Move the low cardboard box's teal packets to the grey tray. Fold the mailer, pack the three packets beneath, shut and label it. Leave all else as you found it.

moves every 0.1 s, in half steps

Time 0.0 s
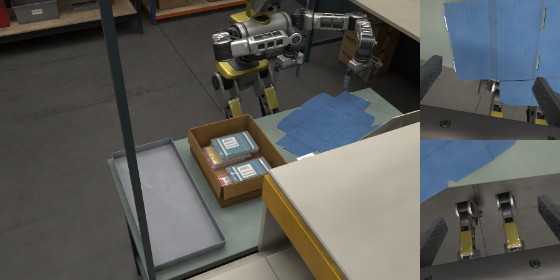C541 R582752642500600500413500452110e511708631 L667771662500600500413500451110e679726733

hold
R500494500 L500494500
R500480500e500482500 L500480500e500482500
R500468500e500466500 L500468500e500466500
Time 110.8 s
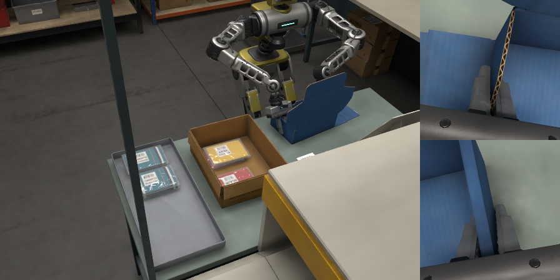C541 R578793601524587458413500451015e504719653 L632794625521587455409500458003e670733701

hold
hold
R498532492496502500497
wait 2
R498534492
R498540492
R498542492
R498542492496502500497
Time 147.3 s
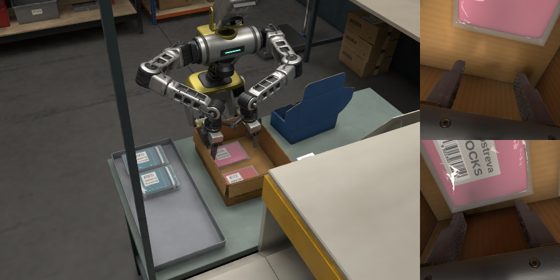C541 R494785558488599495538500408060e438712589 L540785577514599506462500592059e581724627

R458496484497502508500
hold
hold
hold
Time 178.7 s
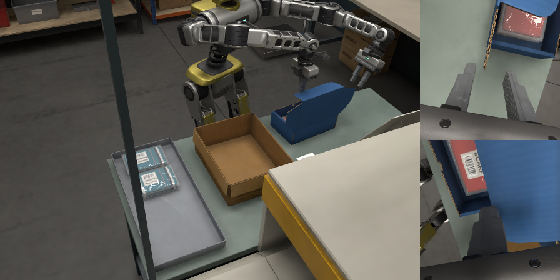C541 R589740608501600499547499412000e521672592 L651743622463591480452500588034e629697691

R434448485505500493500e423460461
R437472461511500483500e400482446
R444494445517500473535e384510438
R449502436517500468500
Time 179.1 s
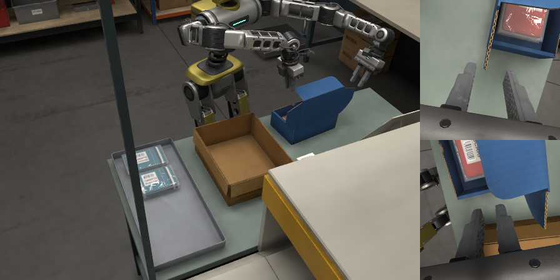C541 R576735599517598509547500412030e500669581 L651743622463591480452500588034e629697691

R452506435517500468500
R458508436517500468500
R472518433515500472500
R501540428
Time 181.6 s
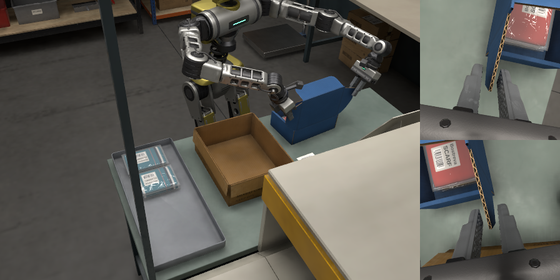C541 R576753579540588525548503412020e483690572 L647753618458588480452497588015e626702686

R500500500500500500495
L500500500500500500495
R500500500500500500495
L500500500500500500497
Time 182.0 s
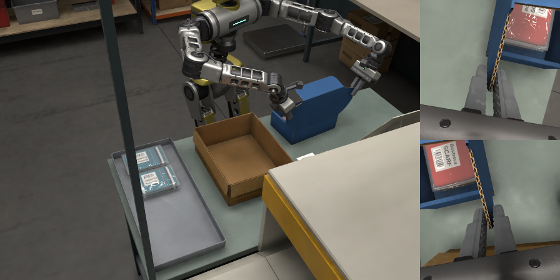C541 R576753579540588525548503412010e483690572 L647753618458588480452497588003e626702686

R500498500500500500497
L500500500500500500497
R500500500500500500497
hold
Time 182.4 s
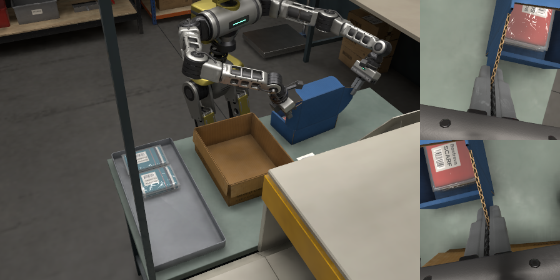C541 R576753579540588525548503412002e483690572 L647753618457588480452497588002e626702686

L500500500500500500505
R498500501500502500500 L500500500500498500500
R497500504500510500500e494486501 L497500504500488500500
R496500509500520500505 L496500509500478500500e522498552
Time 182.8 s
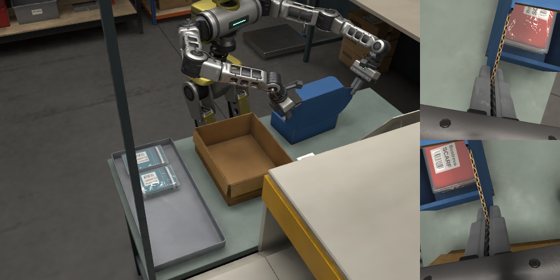C541 R575753580541588522543503410002e483689572 L647753618459588477447497585002e627703689

R496500513500530500500 L493500513500472500500e523498565
R494500514500536500500 L490500514502466499500e522498568
R496500518500542500500 L487500514502456499500e519500571
R498500522501548502500 L483500515502450499500e515496576
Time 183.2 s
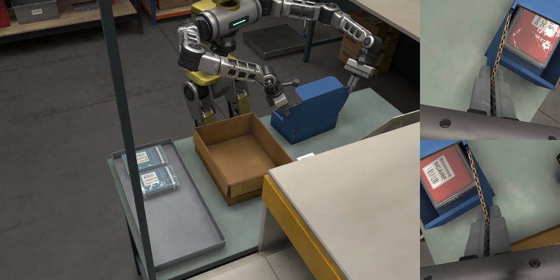C541 R574753583546588509515502401002e480683573 L644753621468589467425498566002e632702704

R500500525499556503500 L479500516502444499500e510492576
R501500529500562504500e526480507 L473500514502440499500e507490566
R507500530502566504500e537494506 L470500511502436499500e503488553
R509500531501570502500 L468500508503434501500e500486543
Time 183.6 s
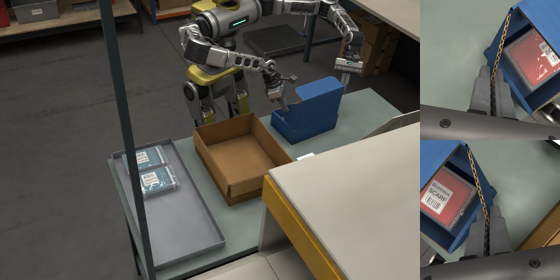C541 R575753590544589487468502405002e486678575 L639753624489589456403499524002e634700718

R513500529501568502500 L467500506501434502500e500486525
R517500525501566502500 L469500501501436502500
R518500522501560502500 L471500497500440500500
R519500519501554502500 L475500495500446500500
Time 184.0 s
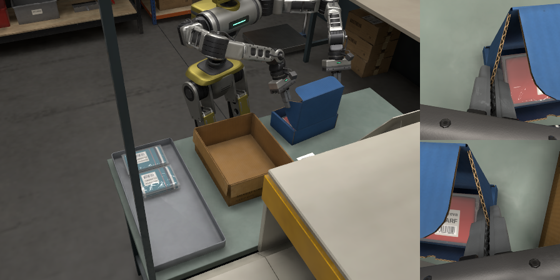C541 R578753595532589468428501431002e501675579 L632753625511589456403500477002e634698721

R516500514501546502500 L478500493501454502500
R513500511500538500500 L483500493501462502500
R512500510500532500500 L486502494500468500500
R511500508500526500500e533498519 L488502495500474500500
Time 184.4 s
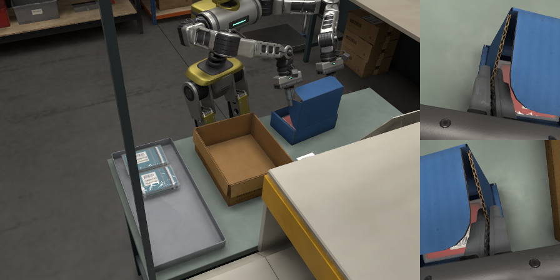C541 R581753597521589460411500454002e512676584 L629752623523589461413500450002e634697715

R506500503500514500500 L494502497501484502500
R503500501500504500500
hold
hold
R498504505494500497500 L497504504495500496500
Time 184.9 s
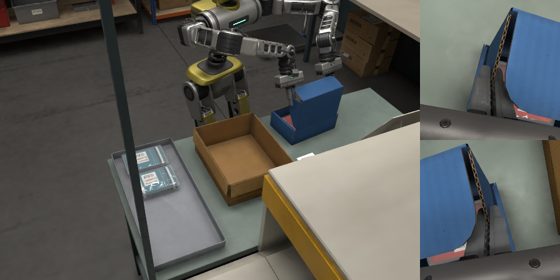C541 R582753597519589460409500458002e514676586 L628752623524589462415500447002e634697713

R496508509487500493500 L494508510489500492500
R492510515484500490500 L492512515484500490500
R491514518480500488500 L490514516481500490500
R489518522475500486500 L488520520476500488500
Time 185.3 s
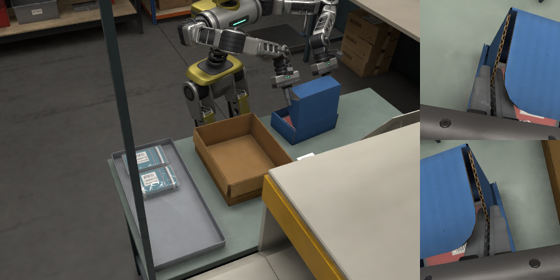C541 R580755600525582449409501458002e517676588 L627755626531582451415500447002e634700720

R487524523469500484500 L487524523471500483500
R487528523467500484500e553518540 L488528524468500483500
R487530523466500482500e558532546 L487530523467500481500e491536543
R488532520467500481500e551560537 L488532520467500481500
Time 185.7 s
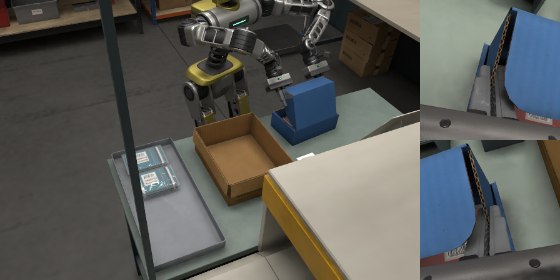C541 R577760605535562430410503457002e529681596 L624760631541562433415498447002e632708731

R490530516470502482500e540572529 L490530516469500484500
R493528513474502484500e529574525 L491528514475500486500
R495524512478500489500e518566518 L495524512479500486500e494524510
R496520509482500491500e512554514 L497520508483500489500e491524509
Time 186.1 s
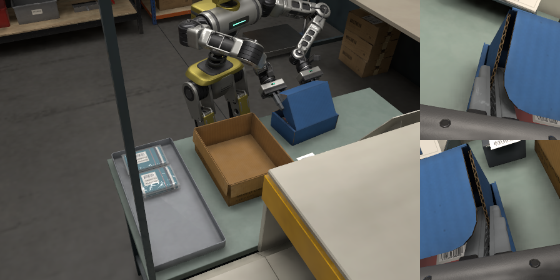C541 R576766608541541419410505457002e535696602 L622766634547541422415497447002e630716735

R497516506487500493519e506542511 L497516504487500493500
R499508503494500497500 L497508504494500497500
hold
L500502500
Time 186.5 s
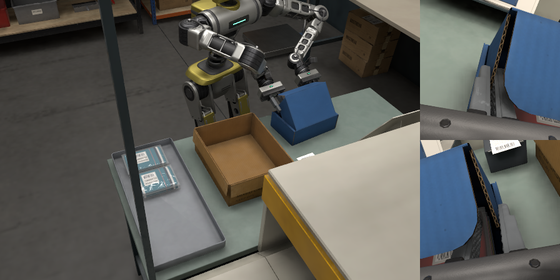C541 R575768609543534416410505456021e536702603 L622768635548535419415497448002e628719736

R496500505499500503500
R475494526497502511500
R457490543492506524500e521498532
R451498523483512545500e529488546
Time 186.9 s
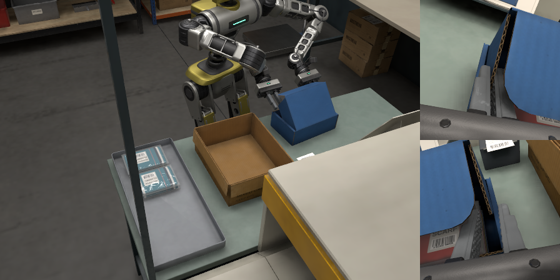C541 R570767614538536415409496458021e538702606 L622768635548534419415497448002e628719736

R454506495479514563500e522486538
R466504475490498571500e502468499
R483494468503478571500
R493482465514468570500
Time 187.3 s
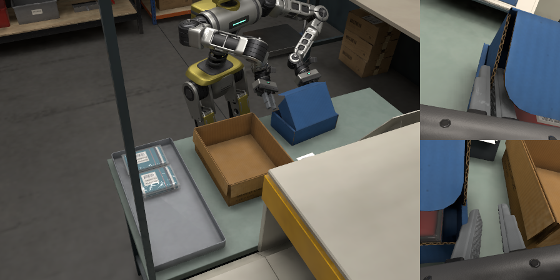C541 R563767610521543412425449457021e539694608 L622768635548534419415497448002e628719736

R498476465520464569500
R499474464522462568500
R499474464520460569500
R498474465520460569500
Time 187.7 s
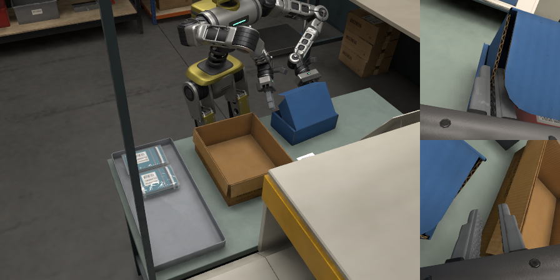C541 R563762603516565426474431433021e528677597 L622768635548534419415497448002e628719736

R496472466522460568540
R500468475528462562540
R508464489536464551534e449466475
R517458511553466533500
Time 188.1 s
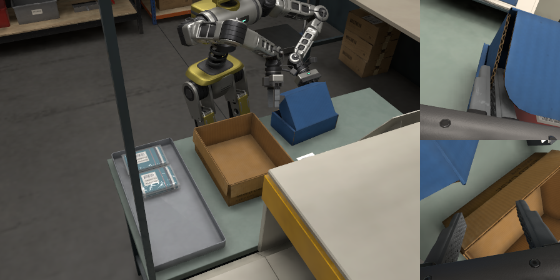C541 R563755598501584446525447419069e516668590 L622768635548534419415497448002e628719736

R526452532568472519500
R528452542575476510500
R533458546573478509500
R547492547551484507500
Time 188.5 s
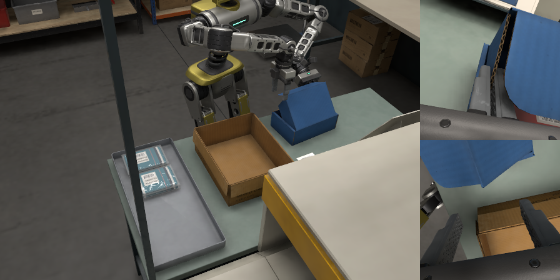C541 R569744606497600497545498411070e506672582 L622768635548534419415497448002e628719736

R560532545527492504500
R557550540510496502500e560536525
R546548528e549528524
R525530514e528516515
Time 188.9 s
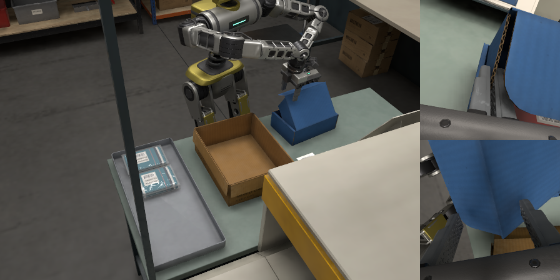C541 R581752614495599509549510413070e517681586 L622768635548534419415497448002e628719736

Re510502506
R500502500
hold
hold
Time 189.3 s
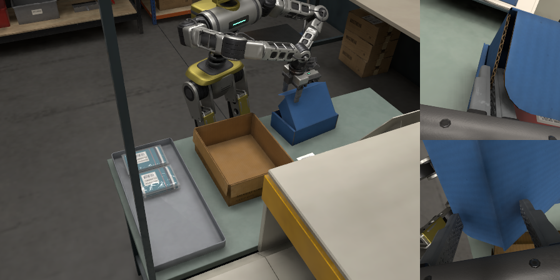C541 R582754615495600509549510413070e519681587 L622768635548534419415497448002e628719736

hold
hold
R499500498
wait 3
L500502500500500500520
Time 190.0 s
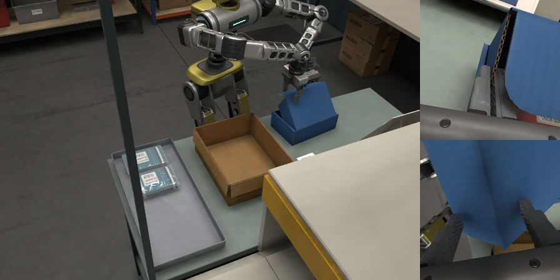C541 R582754615495600509549510413070e518681587 L622768635548534419415497448002e628719736

hold
hold
hold
R500500500 L495494516503498496500
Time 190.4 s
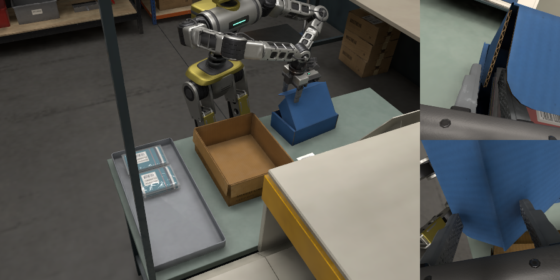C541 R582754615495600508549510413070e518681587 L622768635548534420415497448022e628719736

L484486547507496492500
L490492559518492477500
L512506545533486460500
R502508499490500494497 L527512526544490455500
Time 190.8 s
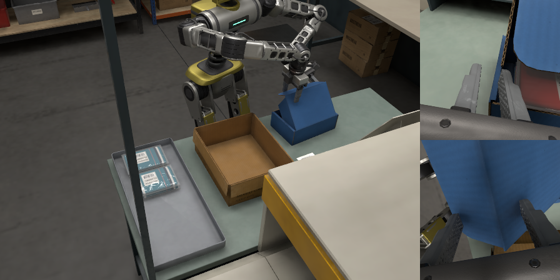C541 R582754615496600507548508413070e518681587 L622768646561537430421525444022e627719739

R503520496471500483500 L531506511548502459500e509492475
R501530497458500477497 L530494500553516468500e513468486
R501534497456500476500 L528484490559528478500e514450502
R502534499456500476495 L527480483561532484500e514446502
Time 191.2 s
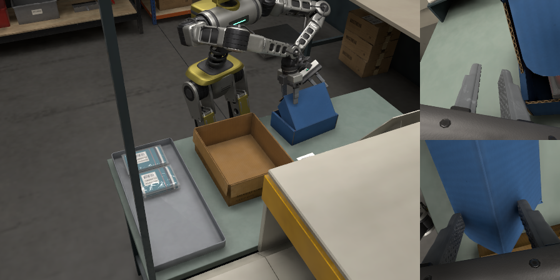C541 R582760614513596477547473416061e521675590 L628766645561550439424560474022e630713736

R500534500456500476500 L527478482561534484500e513448491
R500532500461500477500 L528478485562534486537e512450485
R498530501465500480500 L528476485562534486500e512452476
R498526501472500485500 L528476485562536486500e510454463
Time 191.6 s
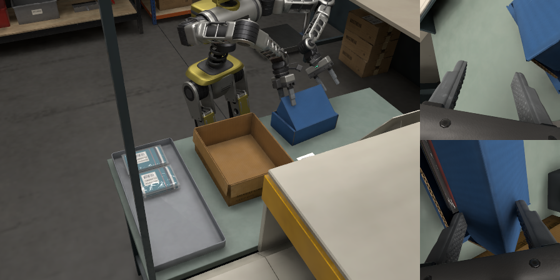C541 R582766614528582450540443428060e529673600 L635760641554569452432569525059e632702732

R497524504484500490497e524530517 L528478488562536486500e508454455
R497518504493502495509e513530502 L526482493559534492500
R497512504 L521488501555532505500
L513496511549530524500
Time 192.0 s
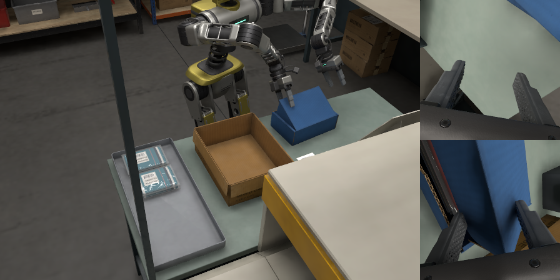C541 R582769615531578445538437432060e533678602 L640757641544586473445550567059e634693724

R500502500 L502500517543528543500
L495502521541526553500
L494502523540524556500
L494500519529518543500
